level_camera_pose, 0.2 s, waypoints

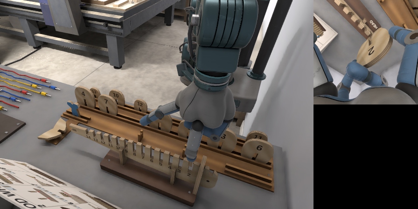R 97 348 299, 0 100 0, 93 0 -38, 83, tips 0 -126 136, 73 0 157, 0 -23 98, -33 0 160. Base. Camera 578, 2 63 78, 100 -3 0
R524587325500600500593500462083t500500500i500500500m500500500r500500500 B500500500

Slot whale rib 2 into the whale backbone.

R524587325500600500593500462084i484500501m500500501r512500496
